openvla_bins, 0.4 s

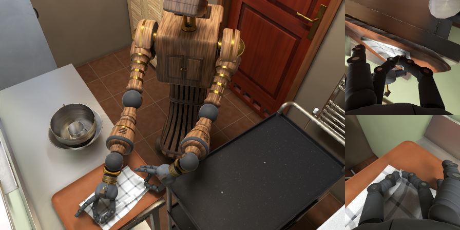R -294 418 1143, -23 97 -9, -97 -24 -6, 0, tips 0 -14 146, 23 88 140, 0 4 148, -23 88 140. L -105 308 1234, -73 51 44, 48 85 -19, 0, tips 0 1 142, 23 -85 142, 0 -9 150, -23 -85 143. Camera 1180, 0 -64 -77

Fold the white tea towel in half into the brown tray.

127 129 128 128 128 128 0 128 128 128 128 128 128 128 128 128 128 128 128 128 128 128 128 128 128 0 128 128 128 128 128 128 128 128 128 128 128 128
